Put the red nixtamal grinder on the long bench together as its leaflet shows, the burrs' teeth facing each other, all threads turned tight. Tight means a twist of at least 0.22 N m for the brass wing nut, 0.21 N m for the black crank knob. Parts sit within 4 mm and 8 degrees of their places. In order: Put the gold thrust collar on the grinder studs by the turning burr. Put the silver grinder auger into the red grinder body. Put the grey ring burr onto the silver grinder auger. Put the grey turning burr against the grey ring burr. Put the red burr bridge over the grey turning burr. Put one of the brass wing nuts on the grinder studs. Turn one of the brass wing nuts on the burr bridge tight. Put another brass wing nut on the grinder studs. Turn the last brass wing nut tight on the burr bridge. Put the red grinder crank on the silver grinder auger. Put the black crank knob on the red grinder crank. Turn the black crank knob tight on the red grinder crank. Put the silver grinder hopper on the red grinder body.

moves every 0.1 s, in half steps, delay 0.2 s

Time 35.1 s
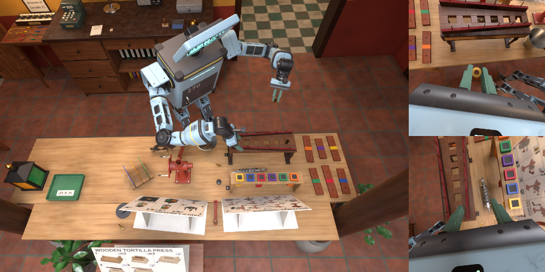C558 R540786409549587500507496400062e442769413 L596791489483582445405500530019e599778589

R525542471496502516500
R515526482497500510500
R507512491497500504500
R503506496
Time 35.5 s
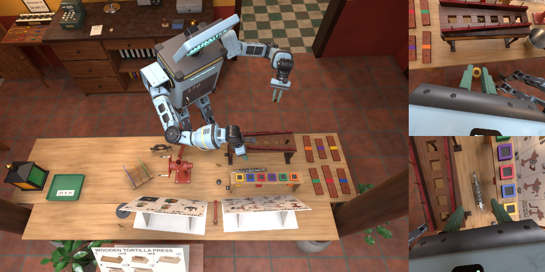C558 R546799401536593497508493401062e453768416 L597791489483582445405500530019e599778589

hold
hold
hold
R498520498
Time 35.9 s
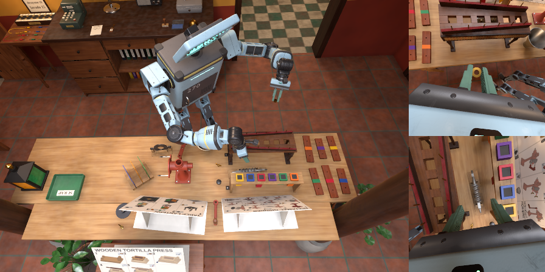C558 R547800400534594496508492401062e455767417 L596791489483582445405500530019e599778589

R497544495
R497562495
R499566496
R498572498
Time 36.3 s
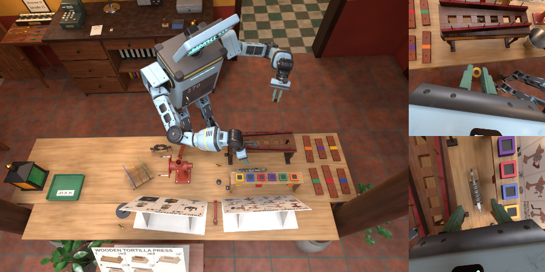C558 R547807399534594496508493401062e454770417 L596791489483582445405500530019e599778589

R500572500
R500570500500502502500
R500566500
R500560498500504500500
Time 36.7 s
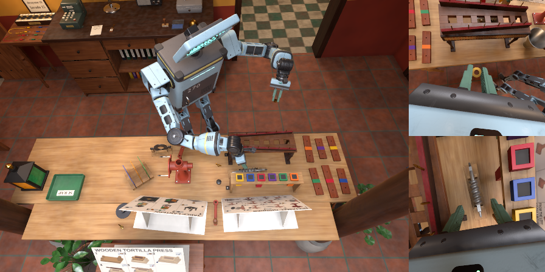C558 R547822399534594496508493401062e453776418 L596791489483582445405500530019e599778589

R501556496500508498500
R501542496500508498500
R498530498500506500500
R500516498500504500500
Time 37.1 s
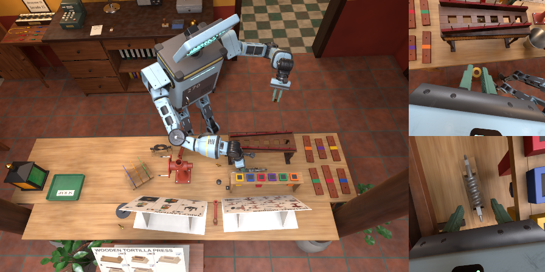C558 R547835398534594494504493400062e453782421 L596791489483582445405500530019e599778589

R500510500
R500504500500502500500
hold
hold
